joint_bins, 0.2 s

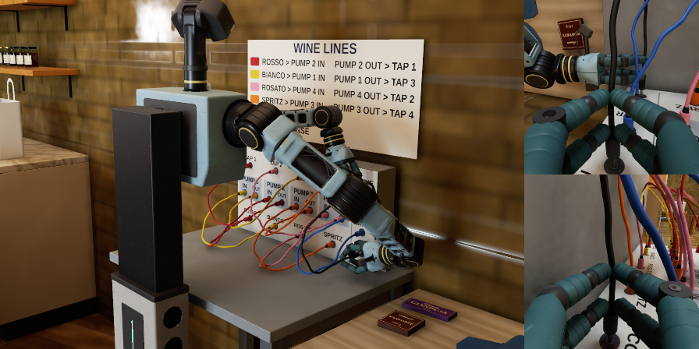R joints 29 52 -60 59 145 -76 -125, 418 -240 53, -1 94 -34, -4 34 94, 0, tips 19 -8 133, 19 9 132, -19 9 131, -19 -10 131. L joints 80 -13 -80 68 79 -76 -13, 418 -228 255, 2 -36 -93, 3 93 -36, 0, tips 19 6 132, 19 -9 132, -19 -9 132, -19 10 132. Torso joints 833. Base. Camera -905 -1302 663, 66 72 -21, 74 -68 1

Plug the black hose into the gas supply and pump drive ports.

138 115 127 107 123 120 129 0 128 128 128 128 128 128 128 127 128 128 128 128 128 122 130 109 130 129 114 0 128 128 128 128 128 128 128 128 128 128 128 128 128 128 128 128
